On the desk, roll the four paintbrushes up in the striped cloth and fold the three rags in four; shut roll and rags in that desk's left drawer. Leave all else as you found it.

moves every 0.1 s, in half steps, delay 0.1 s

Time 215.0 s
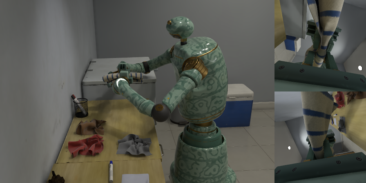C520 R475630676499500400500600500017e514647790 L484631685518501598500400501029e525650583

L501498502
L502498499500500500507
L501498494
L499498487498498501500e507508500
L496500479496498500500e510510496
L496500470496498500500
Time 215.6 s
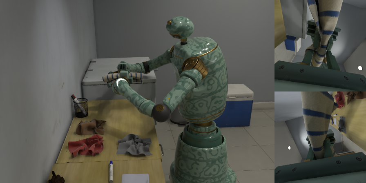C520 R475630676499500400500600500017e514647790 L484631684517501598500400501036e526651583

L494498464494498501500
R502498499503500501500 L495498461494498501500
R501500502504498500500 L497500462492498502500
R498506504509494499500 L501504464486498504500
R495512508517488501500 L504506469479500504500
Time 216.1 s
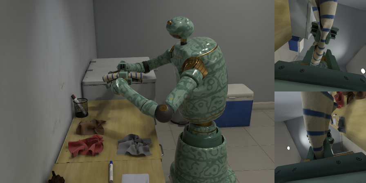C520 R475630676499502400500600502017e514646790 L482631674515507599501400507036e529648578

R495516508524484501500 L508508471476502503500
R493518511527480502500 L512510474473502505500
R493522511530478503500 L515512474468504506497
R493522511531478504500 L515512474468504506500
R493522511532478506500 L515512474468504506500
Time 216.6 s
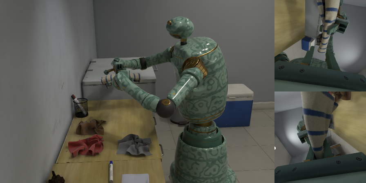C520 R473635678515523404496597523017e508638788 L484634666515531594505405531033e530639571

R493520511530478507500 L515512474468502506500
R493520511530478507500 L515512474468502506500
R493522511530478510506 L516512476469504507500
R493522511528480511500 L514512477471504506497
R493520511529480513500 L513512475469504507497
